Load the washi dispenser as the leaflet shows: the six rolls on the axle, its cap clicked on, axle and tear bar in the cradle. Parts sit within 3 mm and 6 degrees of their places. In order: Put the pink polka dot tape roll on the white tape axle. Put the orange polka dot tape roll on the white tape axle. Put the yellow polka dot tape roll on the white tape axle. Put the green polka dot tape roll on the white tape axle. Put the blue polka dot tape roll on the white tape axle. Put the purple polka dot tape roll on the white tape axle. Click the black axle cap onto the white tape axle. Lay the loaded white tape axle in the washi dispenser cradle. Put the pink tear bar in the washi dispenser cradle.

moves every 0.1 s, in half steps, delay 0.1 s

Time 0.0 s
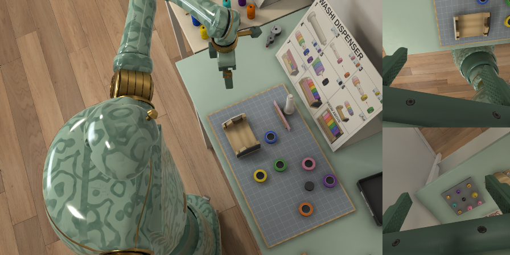C565 R513815253501600500498500600110e460773205 L487788423500600501502501400110e435743472

hold
B500501505
B500505518
R499498502 L499500502 B501510535
B501514550
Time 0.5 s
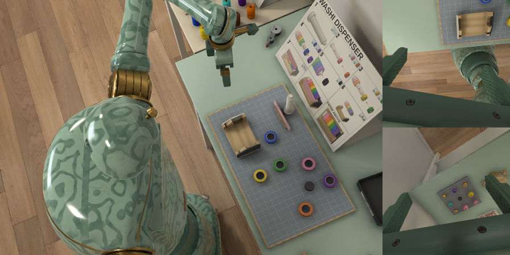C565 R518815259501600501493499600110e466773210 L482787428499600501507501400110e428743475

B501517561
B500518567
B500518567
B500517561
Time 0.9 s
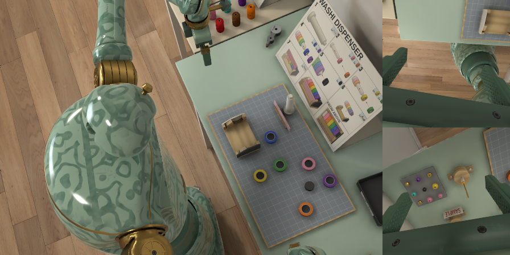C565 R529815288500600500475500597110e488773230 L463788448499600500525501403110e401743483

B501514550
B501510536
B500505518
hold
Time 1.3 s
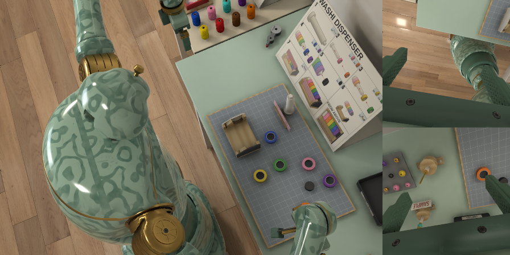C565 R534815306500600500464500593110e499773243 L451788458499600500536500407110e385743485

hold
hold
hold
hold
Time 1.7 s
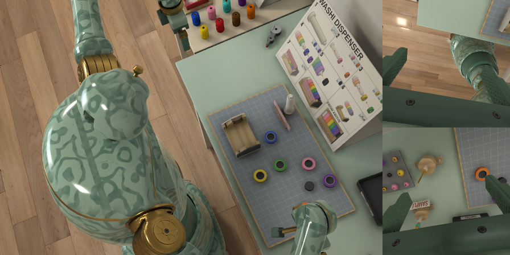C565 R534815306500600500465500593110e499773243 L451788457499600500536501407110e385743485

hold
R503506520500474500496 L525506500504520487495
R507512544500446500490 L552514502506542475488e511522506
R511516562500426500500 L573520504505558465500
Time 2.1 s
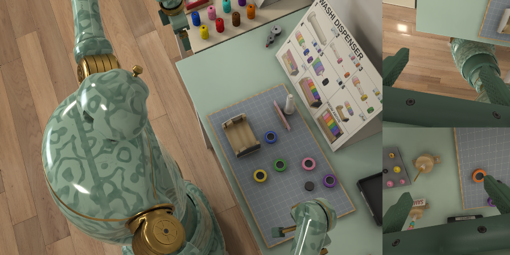C565 R534816310500600500448500585100e502776247 L456789457508600502522501402098e387745486

R513516568500418500494 L582520501502564459493
R512518569499414499500 L586518497498568455500
R510518568497414500495e530542574 L586518494493570456493
R510518568493414501500 L584518494488570456500
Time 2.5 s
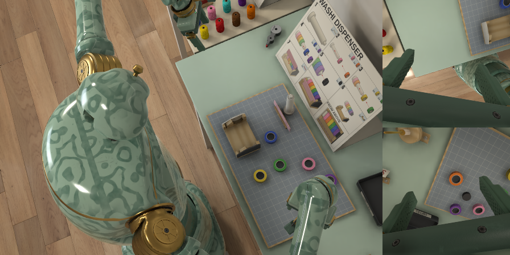C565 R537820324500600499408500539089e509784261 L473793457534594490474499403084e387750486

R510518568490414501494e530518577 L582516493484568457493
R512518567484416498500e532498575 L579514492478568460500
R513518562482418496495e529488575 L577514490472568463493
R516516562480418494500e525486574 L575514491469566466500
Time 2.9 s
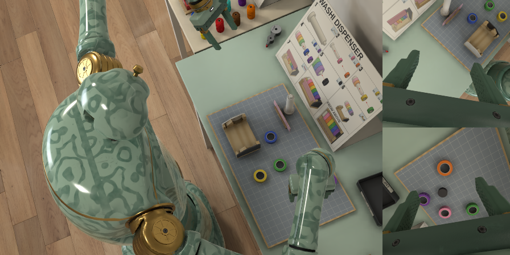C565 R539824338503599489402501479078e515785277 L490797455543579456430498428070e394751487

R516516562480418491494e518490570 L571514492468562470496e598518503
R516514557485426490500e508506559 L554510492473550478500e588546498
R514512551489434489500e502516548 L537504492480534486500e565574495
R512512550490436487495e498518541 L523502495485522490500e544580493
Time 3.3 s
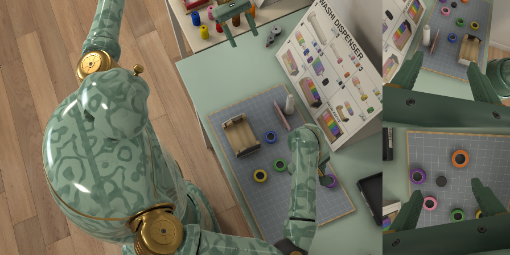C565 R543827351517597482428500431072e518785290 L501800453532562428409499459066e412759487

R515512558490428481500 L510502499490512496500e524550493
R518514570492422480494
R516516574493418479500
R515514569496422479497
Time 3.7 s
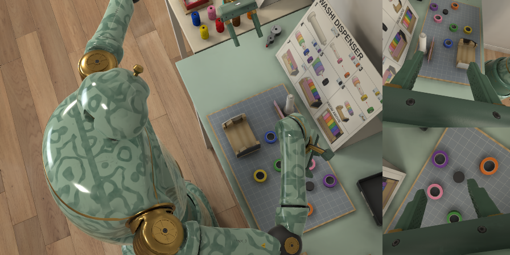C565 R546830364537592490475500403061e514794300 L503800453529558424407499464066e415765486

R513512560499434482500
R509508544503452486500
R504504521503474492500
hold
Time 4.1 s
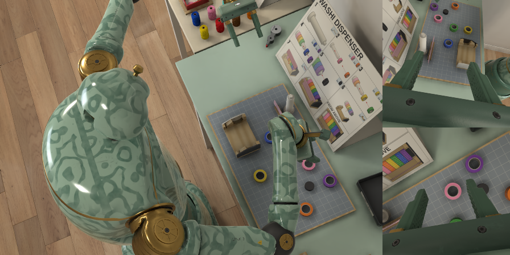C565 R549832374547588505511500401058e512797301 L503800453529558424407499464066e415765486

hold
hold
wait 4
R500502500 L499502499
R500514500e509504497 L499512499e497538500
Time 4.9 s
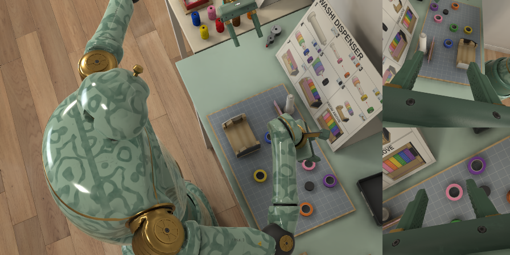C565 R549833374547588506511500401058e512798300 L503800453529558424407499464066e415765486

R500532500e516516496 L499530499e500572500
R500546500e518530496 L500548500e501590499
R500554500500500503500e516538496 L501554501e503588497
R499552499e514538497 L499552501e501580499
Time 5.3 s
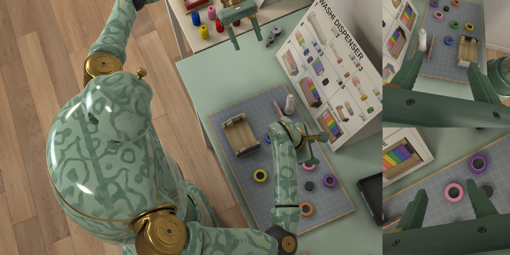C565 R549840374547588506511500401058e515803299 L503808453529558424407499464066e415782486

R499544499500500500500e514536497 L497542500e503568500
R499538499e517532497 L499538499e503562500
R499532499e520528497 L499534499e503562500
R500520500e523520497 L499522499e503556503
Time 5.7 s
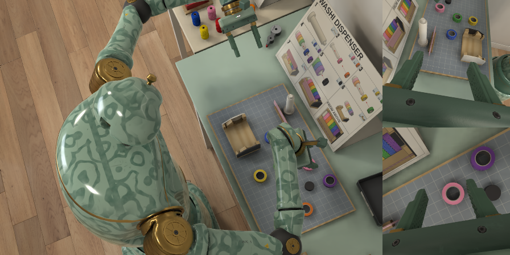C565 R549851374547588505511500401058e519810299 L503818453529558424407499464066e416796486

Re516504499 Le503532500
hold
L497496497
hold
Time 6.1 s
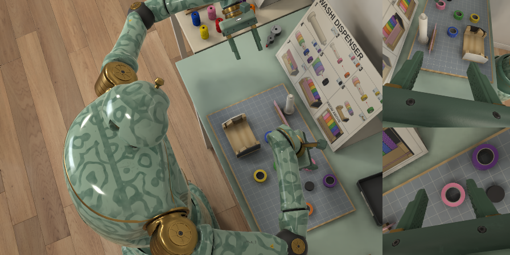C565 R549851374547588506511500401058e521810299 L503819453529558424407499464066e416800486

L500500500
R497508497
R490530490
R487548487
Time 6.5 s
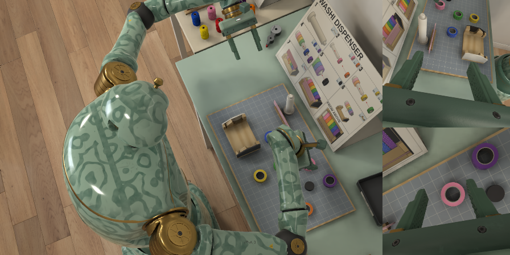C565 R548852373547588505511500401058e520812298 L503819453529558424407499464066e416800486

R492550491
R496536499
R497518500
hold
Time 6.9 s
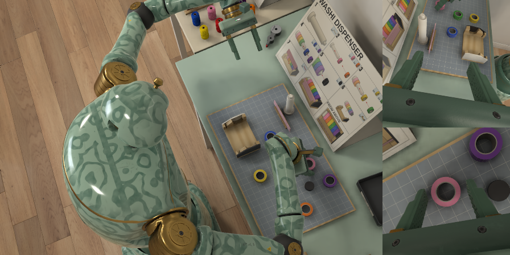C565 R547862372547588505511500401058e518815297 L503819453529558424407499464066e416800486

hold
R499500499500500500469
hold
hold
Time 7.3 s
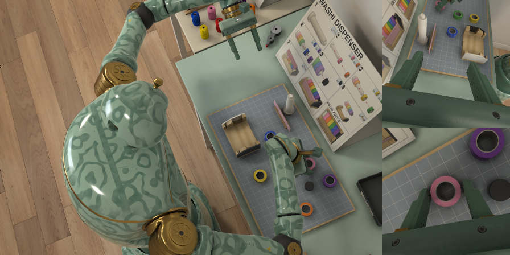C565 R547862372547588505511500401041e518816297 L503819453529558424407499464066e416800486

hold
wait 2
R493472521500498500500
R482444545
R475432569500496500500
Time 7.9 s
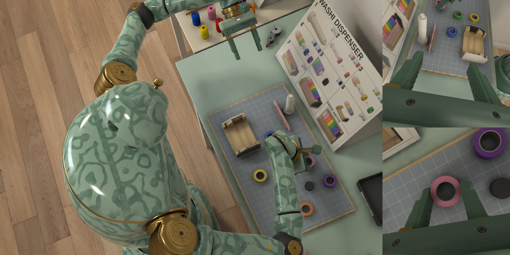C565 R545856376547588506512500401041e519813301 L503819453529558424407499464066e416800486

R469438580499494501500
R466440586500494500500
R465440587501494499500
R466440586
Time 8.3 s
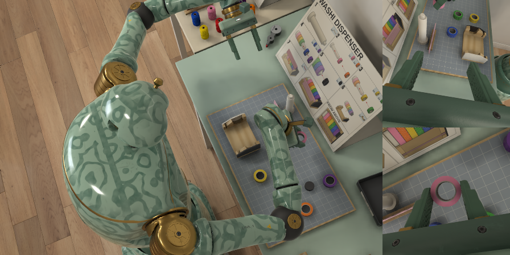C565 R539844394546588508516500401041e520806319 L503819453529558424407499464066e416800486

R469442583500496500500
R474450573500494500500
R477460559
R483472539
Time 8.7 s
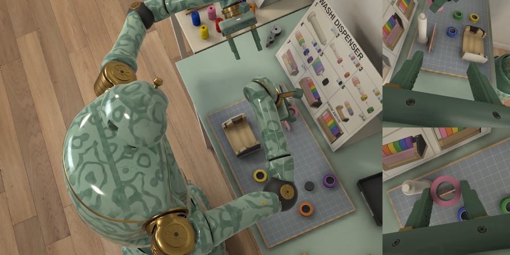C565 R533833410546589508519499402041e516799334 L503819453529558424407499464066e416800486

R488480525501498499500
R496490513
hold
hold
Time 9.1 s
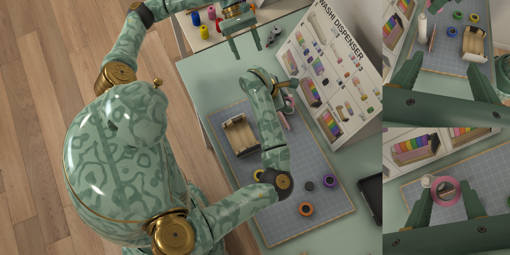C565 R532831413546588509520500402041e515797338 L503819453529558424407499464066e416800486

hold
R510502521
R519504545
R519506546
R512510533
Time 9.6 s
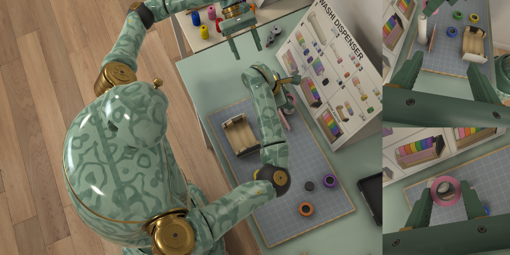C565 R534832419545589509520499402041e511796344 L503819453529558424407499464066e416800486

R507516516
R503526506
R500546500
R499564499
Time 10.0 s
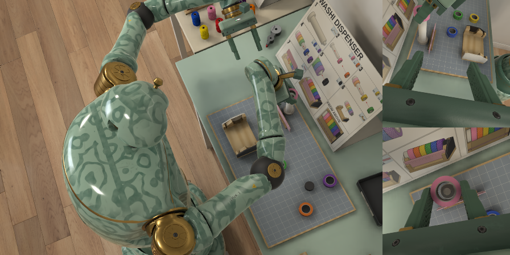C565 R536837422546588509520500402041e509798345 L503819453529558424407499464066e416800486

R499576499
R499582499
R497574500
R497558500501500501515
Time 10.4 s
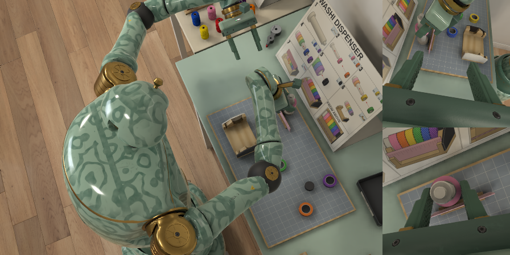C565 R536853422546588509520499402041e506806345 L503819453529558424407499464066e416800486

R499532499
hold
hold
R500498500
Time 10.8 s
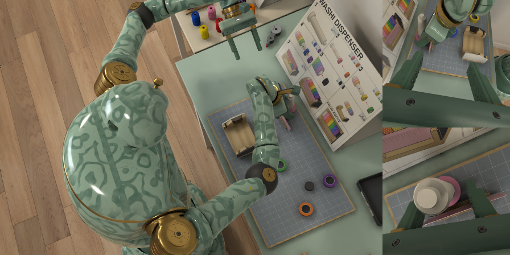C565 R535859422546589509520500402056e506808345 L503819453529558424407499464066e416800486

hold
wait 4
R497498500
hold
hold
